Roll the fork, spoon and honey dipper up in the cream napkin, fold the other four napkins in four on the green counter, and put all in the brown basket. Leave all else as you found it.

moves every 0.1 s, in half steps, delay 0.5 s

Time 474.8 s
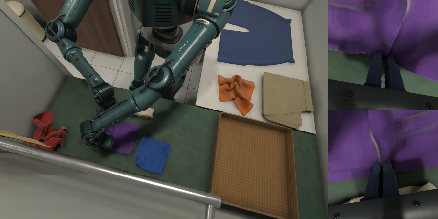C569 R442687301496595471401500514003e399620375 L436686269497599484599500484007e500606312

R500508502
hold
hold
hold
hold
R500510502
hold
R500508502
hold
hold
hold
hold
R500510502
hold
R500508502
hold
hold
hold
hold
hold
R500510502
hold
R500508502
hold
hold
hold
hold
R500510502
hold
R500508502
hold
hold
hold
hold
R500510502
hold
R500508502
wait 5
R500498502 L502496502
R500486502 L502484502
R500466500 L500466498
R500452500 L500454500500500500495
R498446500 L500448500
R500448500 L500448500
R502450500 L502448498
R504450500 L504450498
R506450500e494472490 L504450498
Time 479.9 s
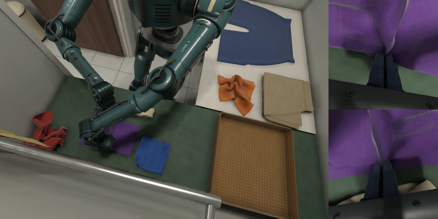C569 R442683301496596471401500514003e397618374 L436681270497599484599500484002e503601308

R508448500 L506450500e514462488
R508450500 L508450498
R510450500 L510450498
R510450498502496500500 L512450498502496500500
R510450500502494500500 L514450498502494500500
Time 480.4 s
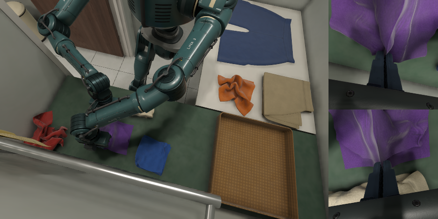C569 R443668301496596471401500514003e395612373 L437667269497599484599500484002e507592304

R510452500500494500500 L516452498500492498500
R512454500500492500500 L518454500500492498500
R510458500500492500500 L520458498500494500500
R510464500 L518464498500496500500e522472494
R508472500500496500500 L514474498500496500500
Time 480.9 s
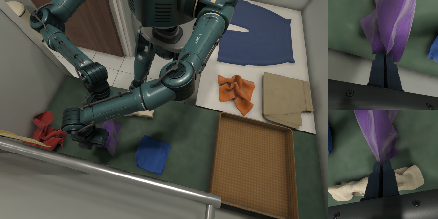C569 R445654301496596472401500512003e395605370 L440653269497599484599501486002e512584300

R506482500 L510482498
R502492500 L506492498500498500500
L502496500
hold
hold
